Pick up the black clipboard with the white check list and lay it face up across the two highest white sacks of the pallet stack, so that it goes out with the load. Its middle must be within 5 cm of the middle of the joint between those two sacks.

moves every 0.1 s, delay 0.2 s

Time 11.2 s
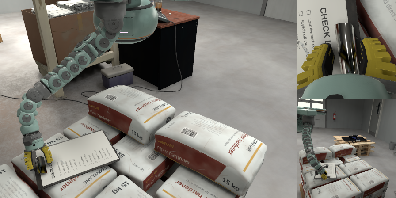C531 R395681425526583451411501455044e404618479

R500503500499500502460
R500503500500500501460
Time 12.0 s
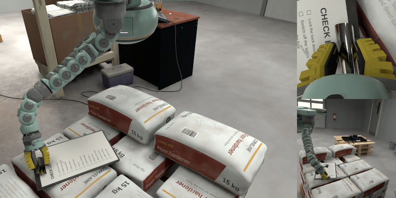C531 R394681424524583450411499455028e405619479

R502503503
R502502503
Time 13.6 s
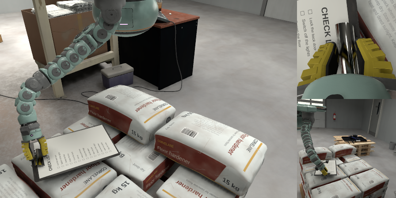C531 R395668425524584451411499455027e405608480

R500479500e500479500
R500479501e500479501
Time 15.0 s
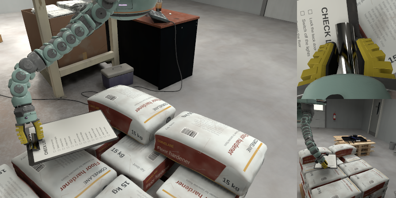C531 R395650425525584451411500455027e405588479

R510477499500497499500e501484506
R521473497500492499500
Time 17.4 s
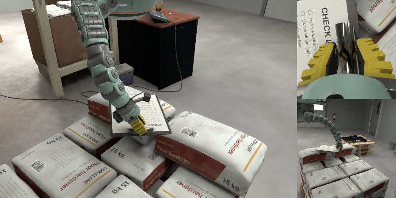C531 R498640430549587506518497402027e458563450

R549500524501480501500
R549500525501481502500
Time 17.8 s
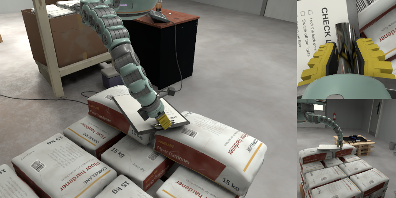C531 R516640438545587518541498409026e475563449

R548500530500481501500
R545504528501482501500
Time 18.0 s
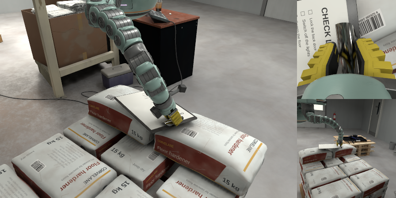C531 R528641444540588526556499417026e484564449

R537512525501485501500
R526518518500489501500
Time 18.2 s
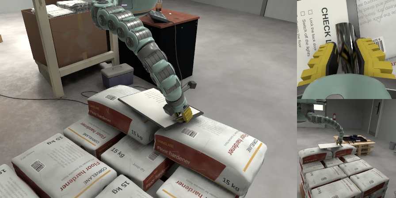C531 R538641450535588531567499426027e494565451

R513520510
R504517502500498500500
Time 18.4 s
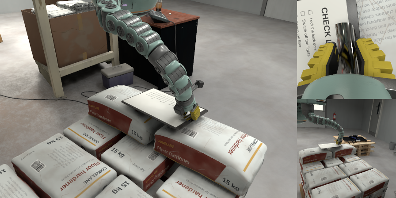C531 R546644455531588535574500433026e502569454

R500512500
R500507500
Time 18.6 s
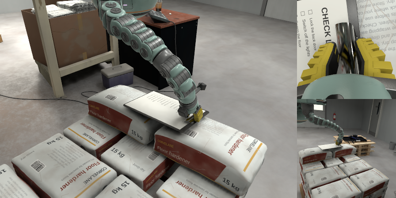C531 R548648456530589535576500435027e505575456

hold
hold
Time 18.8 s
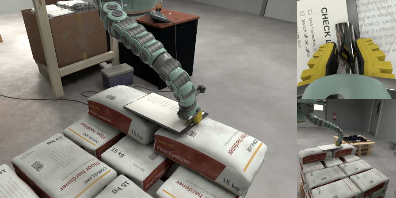C531 R548650457530588536576500435027e505579457

hold
hold
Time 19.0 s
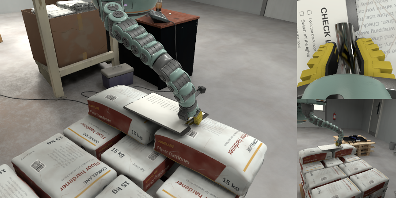C531 R548651457530588536576500435027e505580457

hold
R500500500499500500519
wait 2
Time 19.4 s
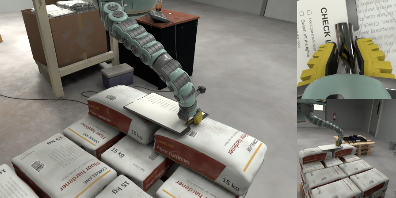C531 R548651457530588536576500435027e505580457

hold
hold
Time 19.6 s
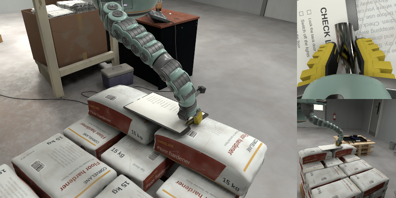C531 R548651457530589535576499435028e505579457

hold
R500497500500500500540
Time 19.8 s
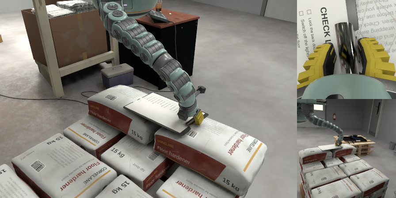C531 R548651456530589535576499435042e505579457

R499492499500500500540
R498483497500500500537
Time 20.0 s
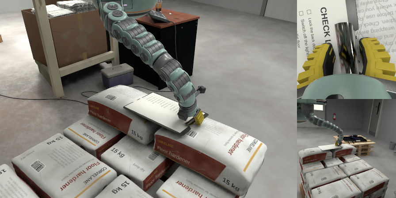C531 R548651456530589535576499435041e505579457

R496474495
R495465493
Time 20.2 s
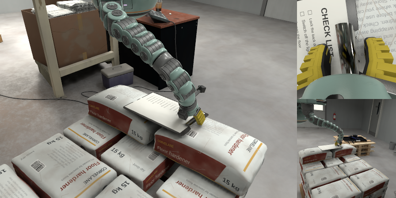C531 R548649456530589535576499435058e505578457

R494459492
R494458493
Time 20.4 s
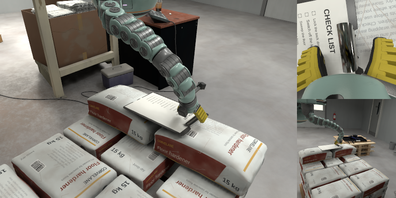C531 R547645456531589535576499435074e504572455

R495461493
R496468495
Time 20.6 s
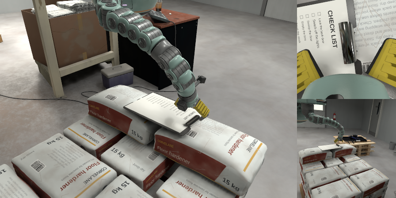C531 R546636454530589534576499435086e503564454

R497478497
R499487498
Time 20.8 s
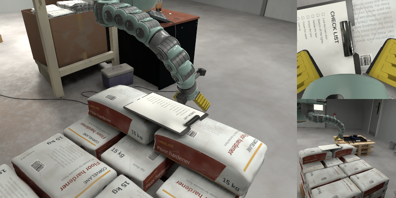C531 R545628453530589534576499435087e501557453

R500495500
hold
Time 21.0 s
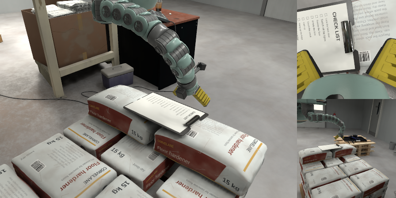C531 R544623452530589534576499435087e500554453

R500500501
hold
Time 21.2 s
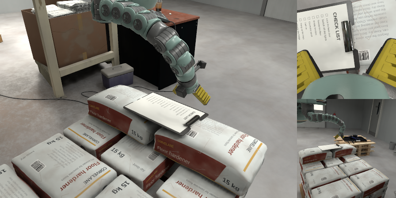C531 R544622451530589535576499435087e499553453

hold
hold
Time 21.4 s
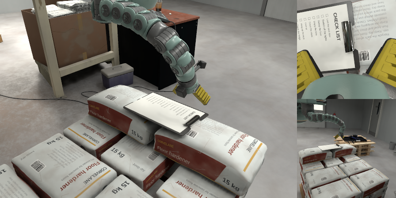C531 R544622452530589535576499435087e499553453

hold
hold
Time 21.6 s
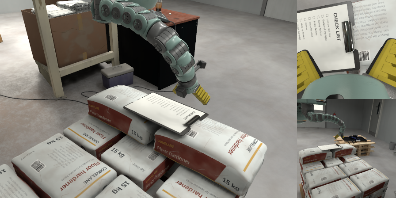C531 R544622452530589535576499435087e499553453

hold
hold
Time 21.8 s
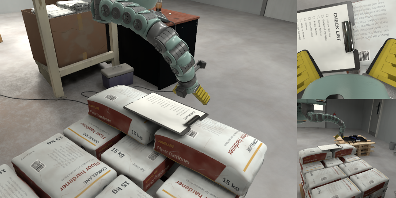C531 R544622452530589535576499435087e499553453

hold
hold
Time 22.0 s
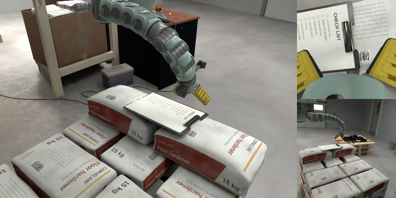C531 R544622452530589535576499435087e499553453

done
